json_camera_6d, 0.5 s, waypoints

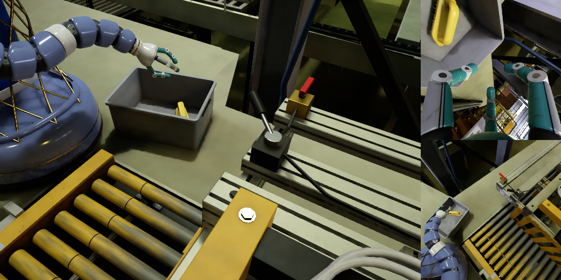R -150 -282 1212, 76 35 55, 62 -64 -45, 55, tips 0 -36 147, 30 18 147, -30 18 147. Camera 935, 2 -72 -69
{"arm": {"position": [-0.150, -0.282, 1.212], "rotation": [-0.197, -0.684, 0.702, 0.623, -0.640, -0.449], "gripper": 0.055, "thumb": [0.000, -0.036, 0.147], "index": [0.030, 0.018, 0.147], "middle": [-0.030, 0.018, 0.147]}}

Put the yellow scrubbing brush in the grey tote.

{"arm": {"position": [-0.149, -0.285, 1.211], "rotation": [-0.190, -0.683, 0.705, 0.623, -0.639, -0.451], "gripper": 0.055, "thumb": [0.000, -0.037, 0.147], "index": [0.030, 0.017, 0.146], "middle": [-0.030, 0.018, 0.146]}}
